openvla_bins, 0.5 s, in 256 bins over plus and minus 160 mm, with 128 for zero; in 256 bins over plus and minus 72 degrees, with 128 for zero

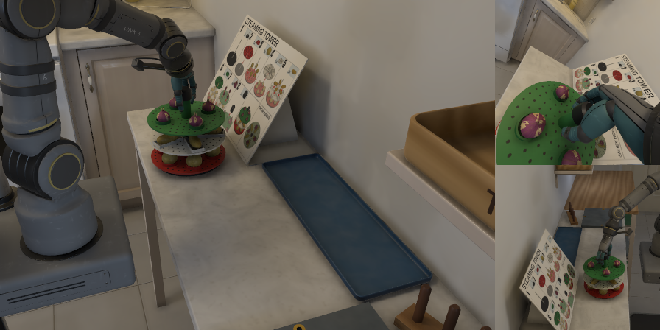R -152 -150 1153, -1 85 53, 22 -51 83, 36, tips 12 15 104, 18 63 105, 3 64 105. Base. Camera 639, 1 -85 -53

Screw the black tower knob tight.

128 130 129 128 128 128 88 128 132 128 128 124 128 128 124 128 128 128 128
